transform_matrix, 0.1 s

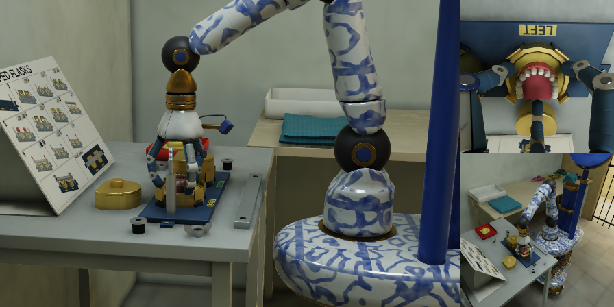R 419 52 53, 0 0 -100, 52 85 0, 69, tips 0 -41 147, 37 21 147, -38 22 146. Base. Camera 222 1305 420, 8 -97 -24, -100 -8 2
matrix: -0.853 0.522 0.000 0.419 0.522 0.853 0.004 0.052 0.002 0.003 -1.000 0.053; gripper: 0.069; thumb: 0.000 -0.041 0.147; index: 0.037 0.021 0.147; middle: -0.038 0.022 0.146
base: 0.000 0.000 0.000

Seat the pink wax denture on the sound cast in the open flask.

matrix: -0.853 0.522 0.000 0.420 0.522 0.853 0.002 0.051 0.001 0.002 -1.000 0.060; gripper: 0.071; thumb: 0.000 -0.045 0.147; index: 0.039 0.022 0.146; middle: -0.039 0.023 0.146
